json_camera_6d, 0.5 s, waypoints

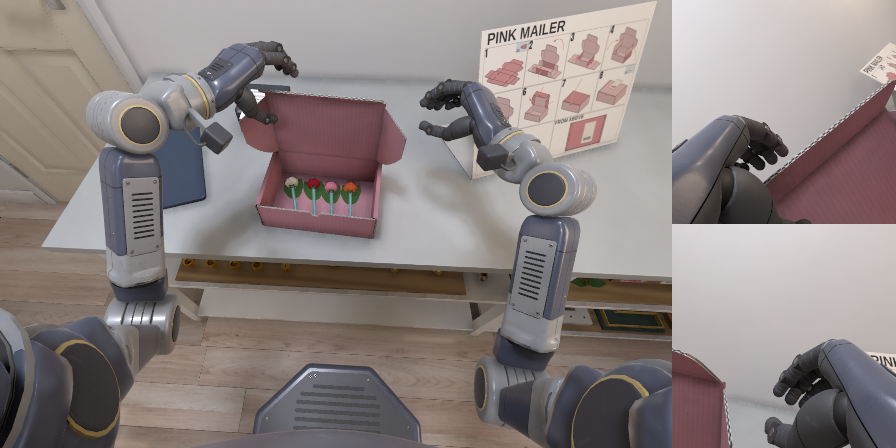R 158 -188 530, -59 -16 79, 11 -99 -12, 21, tips 15 30 124, 21 66 125, 4 65 125, -13 67 122, -27 69 109. L -93 -217 516, 45 -2 89, -42 88 23, 66, tips 15 -6 124, 20 -87 125, 4 -87 125, -13 -88 122, -27 -87 110. Base. Camera 564, 0 -53 -85
{"right": {"position": [0.158, -0.188, 0.530], "rotation": [-0.799, -0.011, -0.602, 0.106, -0.987, -0.124], "gripper": 0.021, "thumb": [0.015, 0.030, 0.124], "index": [0.021, 0.066, 0.125], "middle": [0.004, 0.065, 0.125], "ring": [-0.013, 0.067, 0.122], "little": [-0.027, 0.069, 0.109]}, "left": {"position": [-0.093, -0.217, 0.516], "rotation": [0.792, 0.476, -0.383, -0.418, 0.879, 0.229], "gripper": 0.066, "thumb": [0.015, -0.006, 0.124], "index": [0.020, -0.087, 0.125], "middle": [0.004, -0.087, 0.125], "ring": [-0.013, -0.088, 0.122], "little": [-0.027, -0.087, 0.110]}, "base": [0.000, 0.000, 0.000]}

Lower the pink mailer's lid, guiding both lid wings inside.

{"right": {"position": [0.152, -0.163, 0.523], "rotation": [-0.684, -0.330, -0.651, 0.436, -0.900, -0.001], "gripper": 0.024, "thumb": [0.015, 0.027, 0.124], "index": [0.021, 0.066, 0.126], "middle": [0.004, 0.066, 0.126], "ring": [-0.013, 0.067, 0.122], "little": [-0.027, 0.069, 0.109]}, "left": {"position": [-0.082, -0.210, 0.508], "rotation": [0.896, 0.352, -0.271, -0.308, 0.932, 0.194], "gripper": 0.065, "thumb": [0.015, -0.007, 0.124], "index": [0.020, -0.087, 0.125], "middle": [0.004, -0.087, 0.125], "ring": [-0.013, -0.087, 0.122], "little": [-0.027, -0.089, 0.109]}, "base": [0.000, 0.000, 0.000]}
